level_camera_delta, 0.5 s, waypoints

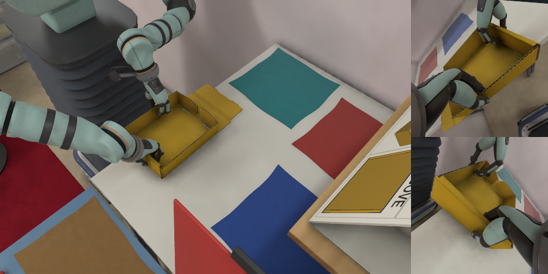R -166 761 459, -10 99 -8, 72 13 68, 4, tips 14 35 101, 18 51 104, 4 52 103. L -152 735 628, -18 97 16, -74 -24 62, 9, tips 13 -28 105, 18 -50 105, 5 -51 105. Base. Camera 780, -1 81 58, 100 1 0

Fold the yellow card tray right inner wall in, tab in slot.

R499501498500500500496t503527484i499478490m500490496 L500500500500500500511t500506500i500495500m499496500 B500500500
